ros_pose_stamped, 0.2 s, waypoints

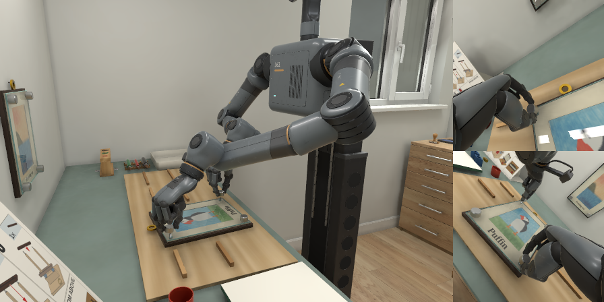R 384 6 59, 0 1 -100, 96 27 0, 7, tips 17 30 123, 25 63 125, 6 45 64, -13 42 57. L 596 185 59, 0 1 -100, -96 -27 0, 8, tips 17 -30 123, 25 -62 125, 6 -45 64, -14 -43 57. Base. Camera 735 886 425, -38 -89 -23, -92 39 0
right_pose: {position: {x: 0.3840, y: 0.0056, z: 0.0593}, orientation: {x: -0.604, y: -0.797, z: -0.003, w: 0.002}}
right_gripper: {position: 0.0071}
right_thumb: {thumb_x: 0.0165, thumb_y: 0.0303, thumb_z: 0.1232}
right_index: {index_x: 0.0249, index_y: 0.0628, index_z: 0.1247}
right_middle: {middle_x: 0.0056, middle_y: 0.0450, middle_z: 0.0637}
right_ring: {ring_x: -0.0135, ring_y: 0.0422, ring_z: 0.0568}
left_pose: {position: {x: 0.5960, y: 0.1847, z: 0.0586}, orientation: {x: -0.796, y: 0.606, z: 0.005, w: 0.004}}
left_gripper: {position: 0.0076}
left_thumb: {thumb_x: 0.0165, thumb_y: -0.0295, thumb_z: 0.1231}
left_index: {index_x: 0.0249, index_y: -0.0624, index_z: 0.1247}
left_middle: {middle_x: 0.0056, middle_y: -0.0447, middle_z: 0.0636}
left_ring: {ring_x: -0.0136, ring_y: -0.0428, ring_z: 0.0566}
base: {forward: 0.0000, left: 0.0000, turn_left: 0.000}

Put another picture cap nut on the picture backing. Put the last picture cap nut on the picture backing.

right_pose: {position: {x: 0.3839, y: 0.0042, z: 0.0566}, orientation: {x: -0.604, y: -0.797, z: -0.003, w: 0.002}}
right_gripper: {position: 0.0000}
right_thumb: {thumb_x: 0.0194, thumb_y: 0.0415, thumb_z: 0.1201}
right_index: {index_x: 0.0240, index_y: 0.0520, index_z: 0.1217}
right_ring: {ring_x: -0.0133, ring_y: 0.0414, ring_z: 0.0572}
left_pose: {position: {x: 0.5951, y: 0.1864, z: 0.0565}, orientation: {x: -0.796, y: 0.606, z: 0.005, w: 0.004}}
left_gripper: {position: 0.0000}
left_thumb: {thumb_x: 0.0198, thumb_y: -0.0405, thumb_z: 0.1201}
left_index: {index_x: 0.0240, index_y: -0.0523, index_z: 0.1210}
left_middle: {middle_x: 0.0056, middle_y: -0.0447, middle_z: 0.0635}
left_ring: {ring_x: -0.0134, ring_y: -0.0428, ring_z: 0.0566}
